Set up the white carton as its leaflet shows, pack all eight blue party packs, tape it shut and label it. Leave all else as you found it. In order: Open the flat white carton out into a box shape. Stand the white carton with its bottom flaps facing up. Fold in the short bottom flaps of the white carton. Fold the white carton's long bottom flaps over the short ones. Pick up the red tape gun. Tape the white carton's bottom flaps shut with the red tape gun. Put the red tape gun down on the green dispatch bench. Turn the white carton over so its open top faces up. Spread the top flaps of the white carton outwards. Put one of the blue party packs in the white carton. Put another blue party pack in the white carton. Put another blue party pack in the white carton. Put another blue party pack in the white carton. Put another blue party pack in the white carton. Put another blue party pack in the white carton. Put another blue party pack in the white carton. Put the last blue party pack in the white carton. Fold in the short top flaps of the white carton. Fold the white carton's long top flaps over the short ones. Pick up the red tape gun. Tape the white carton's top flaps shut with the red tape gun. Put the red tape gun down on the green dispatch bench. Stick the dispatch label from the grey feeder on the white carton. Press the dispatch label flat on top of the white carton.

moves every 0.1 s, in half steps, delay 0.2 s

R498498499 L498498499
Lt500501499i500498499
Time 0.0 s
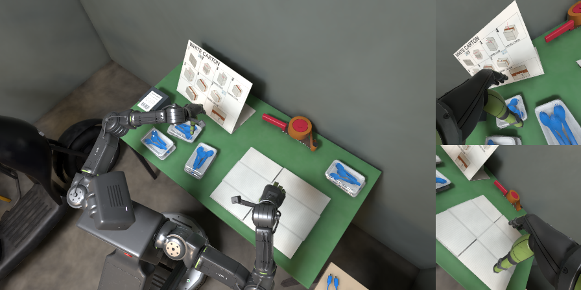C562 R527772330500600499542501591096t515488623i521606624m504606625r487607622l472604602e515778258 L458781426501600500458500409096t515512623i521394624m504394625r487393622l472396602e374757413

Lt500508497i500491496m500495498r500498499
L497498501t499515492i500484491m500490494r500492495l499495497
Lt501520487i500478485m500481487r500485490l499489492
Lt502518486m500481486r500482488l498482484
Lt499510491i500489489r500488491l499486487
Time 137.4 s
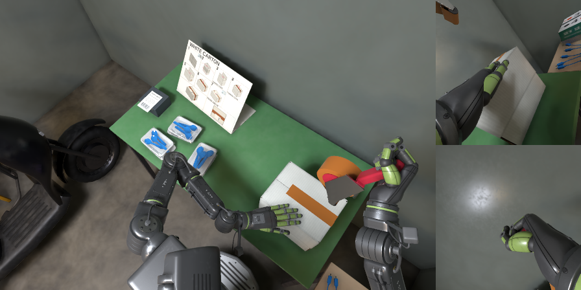C562 R577644328466469589594497535000t536565602i521542564m506540564r490536561l478535559e588714227 L533785311543590506411544490032t556396574i527354593m504344598r482353595l460377585e439757363

R435522583496500495500 Li501506507m501507508r501507508l500501499
R427526594495500497500e475502594 Li501506507m501507509l500500499
R423526596495500497500e469498593 L494520499i501507507m500508509l500500498
R417532590496500495500l499505485e463504592 Li500507508m500509509r500507508l500499497
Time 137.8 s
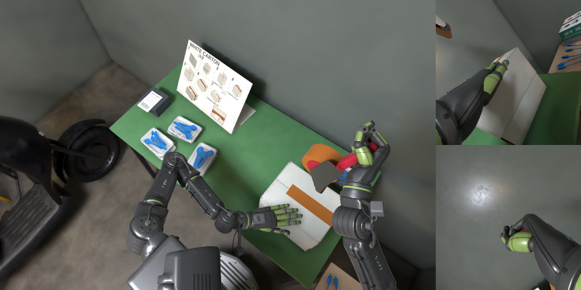C562 R567648342465472589593495535000t536565602i521542564m506541564r490536561l478535559e586714238 L534785311544590506411544490031t556396574i527355594m505345600r482354596l460377586e439757363

R413538581496500495500e452522597 Li500507508m500509509l500498496
R409546572496500495500 Li500507508l499498495
R407548564496500495500 Li500508509m500509510r500506506l499497494
R406552558496500495500e452518567 Ll499498495
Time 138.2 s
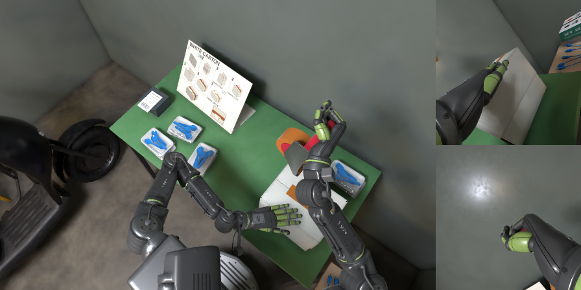C562 R549657361464476590593493536000t536565602i521542564m506541564r490536561l477534559e578717258 L534785311544590506411545490031t556396574i527355595m505345600r482354596l460377585e439757363

R410564551495500497500e451524557 Li500509509
R430584536495500497500e465542535 Li500509510m500510510r500508508l500499498
R455604518493500496500r499506488e484558512 Lm500510510l500499499
R477612500496500495500l500506485e498570492
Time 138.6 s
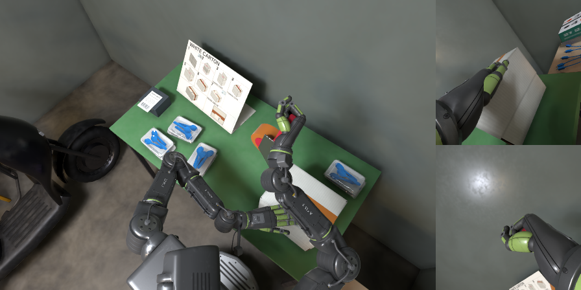C562 R530670374463480591593490536000t536565602i521542564m506541564r490536561l477534559e567722273 L533784311544590506411544490031t556396574i527356596m505346601r483355597l460376584e439756363

R492610490498500496500e502574480 Li499509509m499510510
R503598488497500498500e506566474 Li499508509m499510510
R505582487e504558473 Li499508509m499510510
R507564488m500501495e498556476 Li499509509
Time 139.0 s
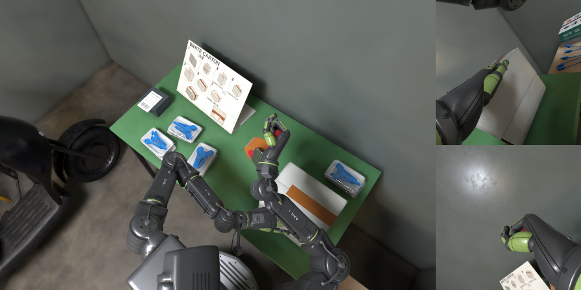C562 R525695374463483591593488535000t536565602i521542564m506541564r490537561l478535559e565737272 L533784311544589506411545490030t556396574i527356596m505346601r483355597l460375583e439757363

R509548489e492556479 Li499508508
R515524486 Li499508508m500510510
R517506482r500506488 Li499509508
R515498486497500498500 Li499510509m500510511
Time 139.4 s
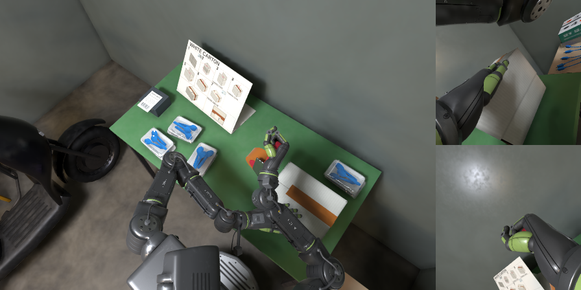C562 R527708372463484592593488536000t536565602i521542564m505540564r490537561l478535559e564750267 L533784311545589506411545491030t556396574i527356596m504346601r482355597l460375583e439757363

R508500491494498494500
R506500494492500490500 Li499510510
R508502493488500488500 Lm499509510r499507507
R508502493488500488500t499504498m500502496 Lm499509509
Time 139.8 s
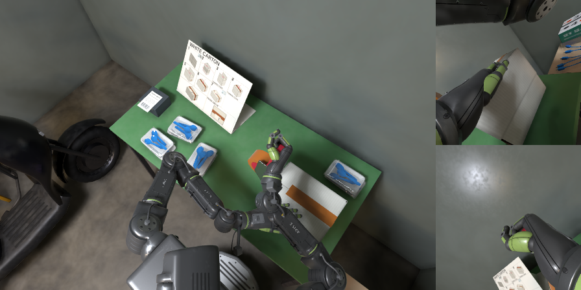C562 R529708370462484591592488536000t536565602i521542564m505540564r490537561l478534559e566752264 L533784311545589506411545491030t556396574i527357596m505346602r483355598l460375583e439757363

R508502493487500486500i500504492r499505488
Lm499510510
Lm499509509
Rt498503498 Li498510511m499510510
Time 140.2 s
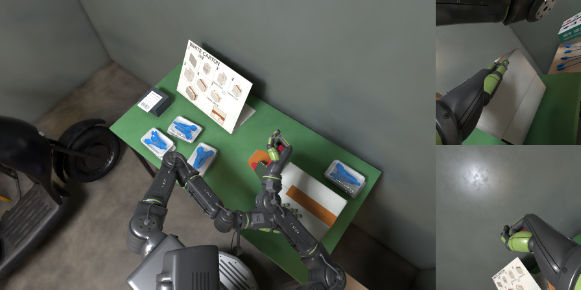C562 R529709370463485592593488536000t537566601i521542564m505540564r490536561l478534560e566752264 L533784311545589506411545491030t556396574i527356596m505346602r483356598l460375583e439757363

hold
Rl499506485
R503502499486500485500 Li499509509r499506507
R501502503484500484500i501504493 Li499511510m499510509
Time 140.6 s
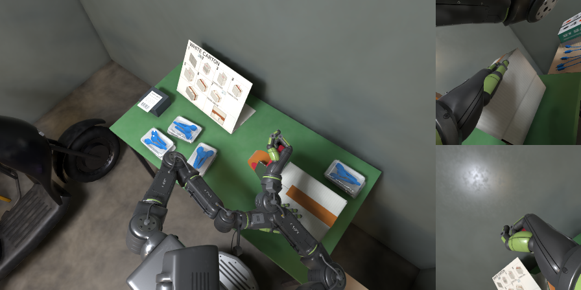C562 R529709370463484592593488535000t537566601i520542564m505540564r490536561l478534560e566753264 L533784311545589506411545491030t556396574i527356597m505346602r482356598l460375583e439756363

R504494498486498485500t498502499
R512482491488498488500 Li499510509
R519472483492498490500 Lm499510510r499505506
R524466479492498493500 Li498510510m499511510
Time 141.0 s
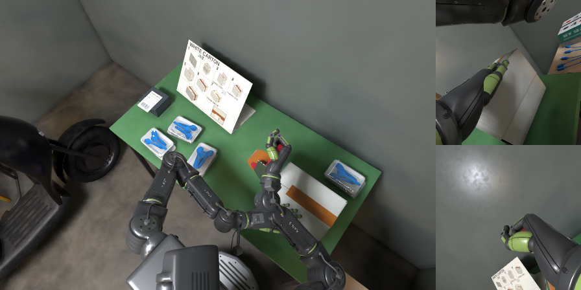C562 R529708371463485592593488536000t537566601i521542564m505540564r490536561l478534560e565752265 L533784311545589505411545491029t556396574i527357597m504347602r482355598l460375583e439757363

R532464473496500495500e524482482 Lr499507507
R538464467498500499500e515506479 Lr499506506
R548468458502498504500t497502499e504528473 Lm499512511r500509509
R555470449506498506500e502536464 Lr499506506
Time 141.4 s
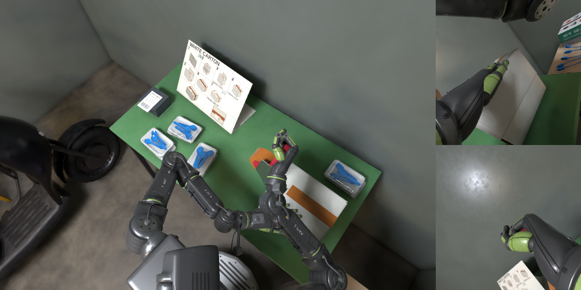C562 R533701366464479591593492535000t537566601i521542564m505540564r490536561l478534560e566752263 L533784311545589506411545491029t556396574i527357597m504347602r482355598l460375583e439757363

R559480446508498507500e502536462 Lm499512512
R559486446509498508500e503534460
R559494446507498508500l499506486e505532456 Lm498512512r499504504
R558498448505498507500e501530459 Lm498511511
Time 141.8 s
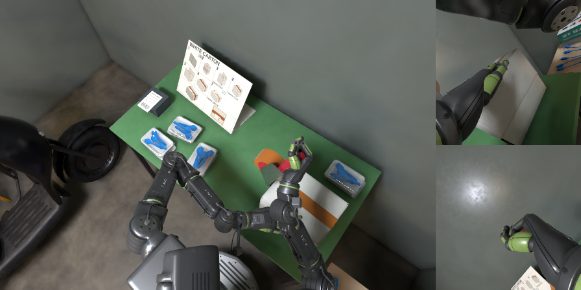C562 R544697357469462587594501534000t536565601i521542564m505540564r490536561l478534559e561765259 L534784310545589505411545492029t556396574i527357597m505347602r483356598l460375583e439756363

R554504451506498506500m500501496 Lm497510510r498504504
R551510456506498506500
R547514460504498505500
R541518466503498506500r500506489
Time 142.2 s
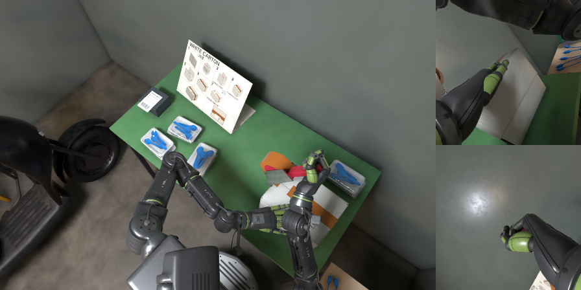C562 R556696347475447581593510535000t536565601i521542564m505540564r490536561l478534559e554776253 L533784310545589505411545492029t556396574i527357597m505347602r482355598l460375583e439756363

R536520470504498505500
R532518473502498504500
R523512481498498499500
R514504487t498503499i500504494r499506489 Li498510510
